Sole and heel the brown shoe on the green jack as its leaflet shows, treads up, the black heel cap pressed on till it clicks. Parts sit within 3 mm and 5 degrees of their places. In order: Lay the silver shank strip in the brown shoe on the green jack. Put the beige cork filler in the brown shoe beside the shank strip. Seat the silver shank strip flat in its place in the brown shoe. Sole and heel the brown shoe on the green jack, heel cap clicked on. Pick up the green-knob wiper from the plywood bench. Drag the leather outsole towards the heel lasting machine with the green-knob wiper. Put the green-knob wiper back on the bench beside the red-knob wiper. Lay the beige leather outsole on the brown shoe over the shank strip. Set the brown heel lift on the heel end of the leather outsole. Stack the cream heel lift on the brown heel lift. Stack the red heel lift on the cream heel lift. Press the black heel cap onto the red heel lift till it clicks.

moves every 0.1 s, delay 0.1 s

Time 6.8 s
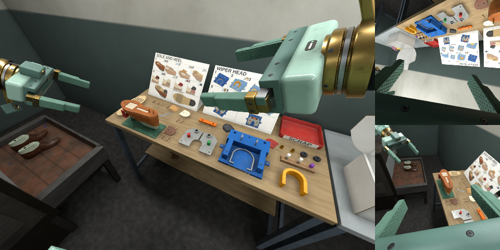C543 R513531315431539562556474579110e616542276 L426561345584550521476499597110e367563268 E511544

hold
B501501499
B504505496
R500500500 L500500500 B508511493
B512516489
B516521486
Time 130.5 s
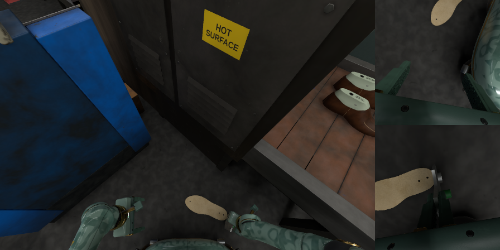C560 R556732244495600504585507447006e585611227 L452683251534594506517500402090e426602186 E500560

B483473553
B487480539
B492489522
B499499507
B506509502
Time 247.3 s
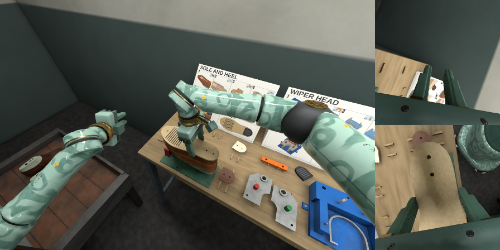C546 R507619338519598492452503412069e562560311 L435605364508540591504408540022e393603256 E500546

R500501500
hold
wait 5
R500500499
R500501499499499501500
R501503499
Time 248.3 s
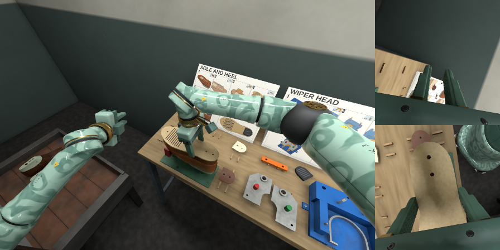C546 R507620338519598492452502412069e562560311 L435605364508540591504408540022e393603256 E500546

R501504500500500500500
R500505500
R500506499
R500507499
R500505500
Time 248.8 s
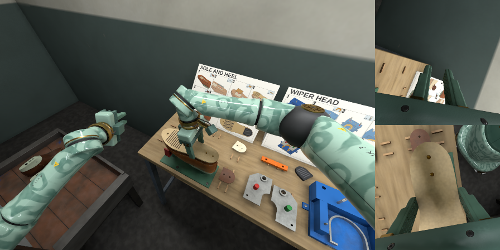C546 R507623338519598492453502412069e562562311 L435605364508540591504408540022e393603256 E500546

R500503500
hold
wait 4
R500500500
R500502500500501500500
R500503500
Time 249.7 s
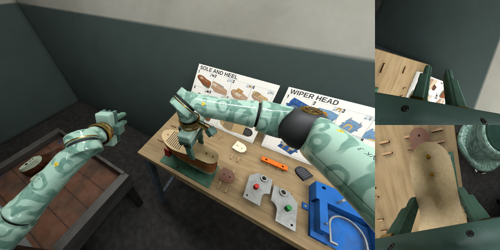C546 R507624338519598492453502412069e562563310 L435605364508540591504408540022e393603255 E500546

R500503500
R500502499
R500502499
hold
hold
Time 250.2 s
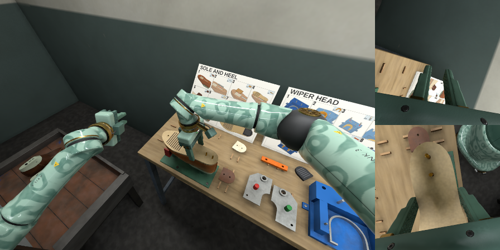C546 R507626338519598492452502412069e561564310 L435605364508540591504408540022e393603255 E500546

hold
R500499500500500500513
hold
hold
hold
R500498499
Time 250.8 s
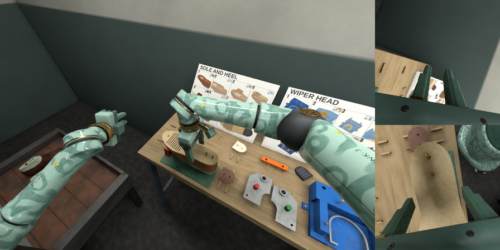C546 R507626338519598492452502412082e561564310 L435605364508540591504408540022e393603256 E500546

R500495499
R501491500500498500500
R502485500500495500500
R503481500500491500500
R505479500500484500500
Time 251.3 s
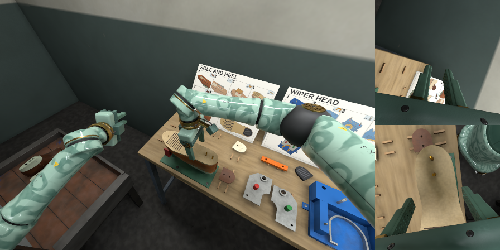C546 R508621338519598493457502410082e562562311 L435605364508540591504408540022e393603255 E500546

R507483500499478499500
R509488500499473498500
R509492500500471498500 L500500500
R509494500500470499500
R509496500500470499500
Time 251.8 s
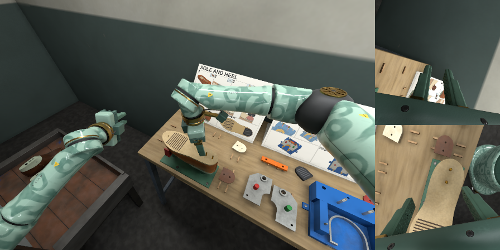C546 R512614339523597503504502400082e567553312 L435605364508540591504408540022e393603255 E500546

R509498500500470498500
R508499500500470498489
R508499500500470499500
R508499500500470499500
R509500500501470499500
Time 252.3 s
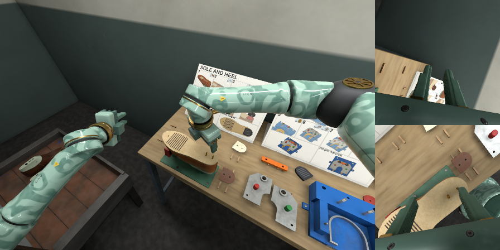C546 R516613339520597516559501419071e574548312 L435605364508540591504408540022e393603256 E500546

R508499500501470499500
R507499499501470499500
R507500499501470499500
R507500499501470500500
R506500499502470500500
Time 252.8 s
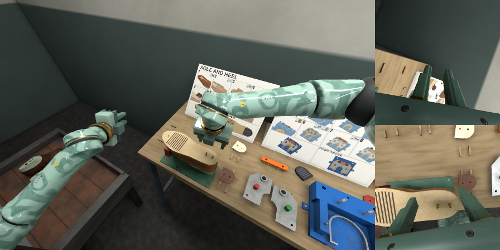C546 R521613339509596527594501466071e584545309 L435605364508540591504408540022e393603256 E500546

R506499499502470500500
R507499498501470500500
R507500497501470500500
R506500497502470500500
R506499498502470501500
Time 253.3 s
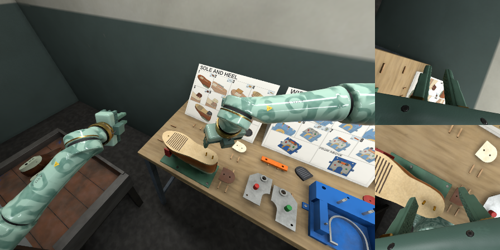C546 R524613338492595531597500524071e596543304 L435605364508540591504408540022e393603256 E500546

R506499497501470501500
R506500496501470501500
R507500496501469501500
R507500496501469501500
R507500496501469502500
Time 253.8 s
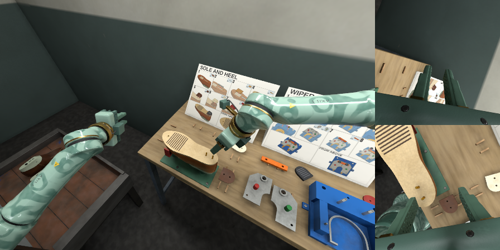C546 R528613336474594523568500574071e606543298 L435605364508540591504408540022e393603256 E500546

R506501495501470502500
R507502495500470501500
R507503495500470501500
R508503494500469502500
R508503493500469502500
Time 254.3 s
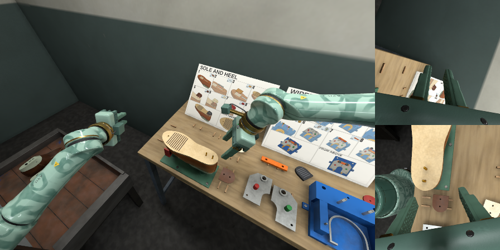C546 R531614334463593506516500599071e611543294 L435605364508540591504408540022e393603256 E500546

R508502494500469502500
R508503494500469502500
R508503494500469502500
R509503494500469502500
R510503494500469501500
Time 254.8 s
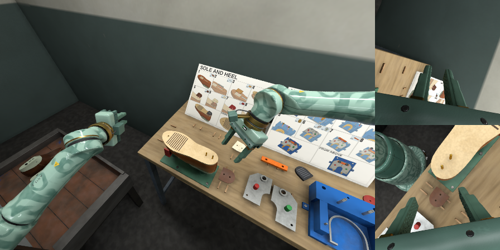C546 R536616331463591484458499591071e610544294 L435605364508540591504409540022e393603256 E500546

R510503494499469501500
R510504494499471501500
R509507495499474501500
R507513496499479501500
R505521497500486500500
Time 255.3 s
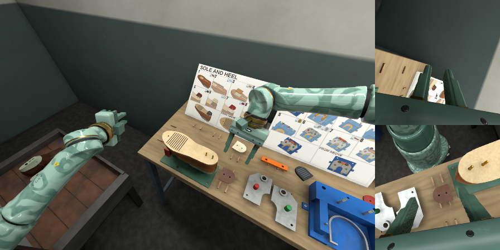C546 R541619328475590465418499557071e604544299 L435605364508540591504408540022e393603256 E500546

R503527498500493500500
R501532499500497500500
R500532499e491515504
R500529500
R500522500
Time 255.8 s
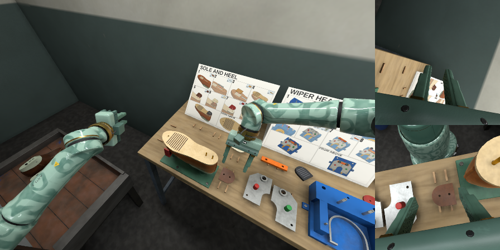C546 R542635327479590462412499548071e599551302 L435605364508540591504409540022e393604256 E500546

R501515499
R501507499
R500502500
hold
hold
hold
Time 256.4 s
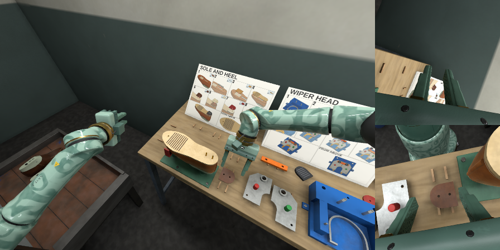C546 R542641327479590462412499548071e598555302 L435605364508540591504408540022e393603256 E500546

R500503500
R499508500500501500500
R498515500
R497521501500501499500
R497523501
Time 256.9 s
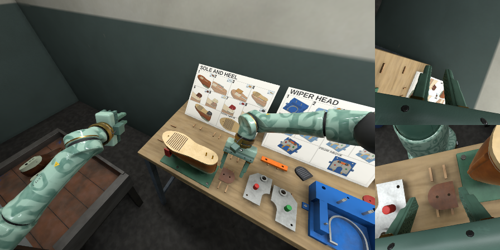C546 R542646328478590462413499549071e596558302 L435605364508540591504409540022e393603256 E500546

R497521500
R498516498
R498511497
R498507498
R499503498
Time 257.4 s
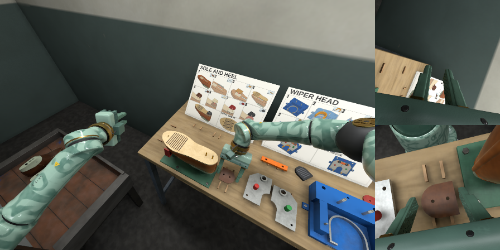C546 R540656327479590462413500549071e592565303 L435605364508540591504408540022e393603256 E500546

hold
R500500499
hold
hold
R500500500500501500460
R500500500500501500460
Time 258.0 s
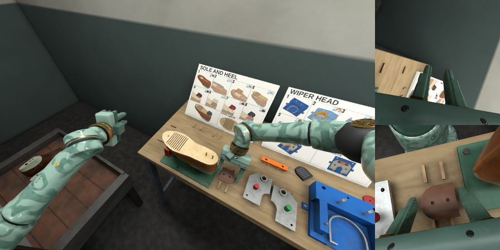C546 R540656327479590463413500549071e592565303 L435605364508540591504408540022e393603256 E500546

R500499500500500500460
R500499500500500500490
R500499500500500500490
R500498499500500500490
R500494499
R501487500
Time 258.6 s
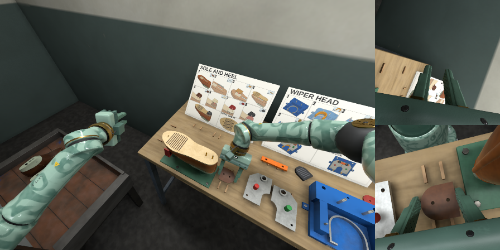C546 R540656327479590463413500550060e592565303 L435605364508540591504408540022e393603256 E500546

R500480500
R499471500
R499463500
R500457500
R500454499
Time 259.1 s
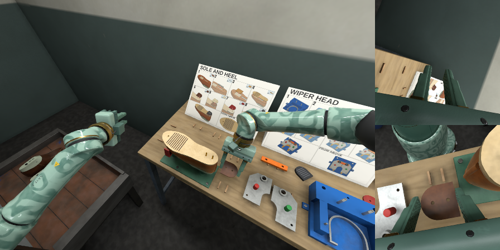C546 R540641327479591463413500550060e596557302 L435605364508540591504408540022e393603256 E500546

R499454500
R498458500497500501500
R497465500494500503500
R496472501493501504500
R495482502492501505500
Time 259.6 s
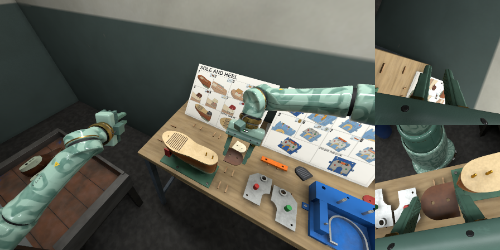C546 R539618327476588459414500550060e601545302 L435605364508540591504408540022e393603256 E500546

R495490502492501505500
R496495501494501503500
R497497500496501502500
hold
hold
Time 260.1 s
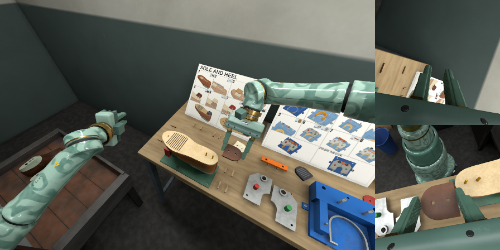C546 R537614328470581450415500552060e598545303 L435605364508540591504409540022e393603256 E500546

hold
R496501500
R491501500
R483502501499500500500
R476503503
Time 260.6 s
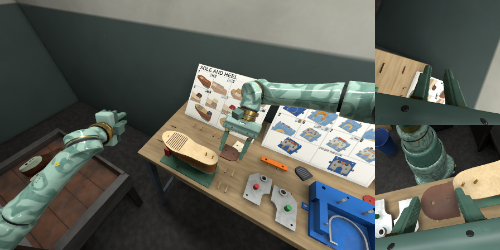C546 R534614328470581449414500552060e597546304 L435605364508540591504408540022e393603256 E500546

R472503503
R472504503499500500500
R477504502e479503508
R482504502
R489505501
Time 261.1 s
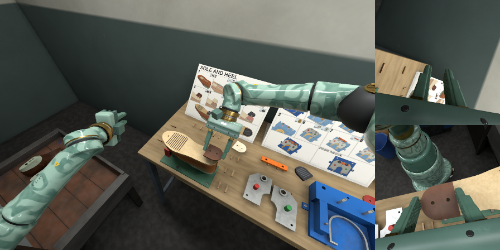C546 R520617330470580447414502552060e585548309 L435605364508540591504408540022e393604255 E500546

R496506500
R500507500
R500508500
R500509499
R500509499
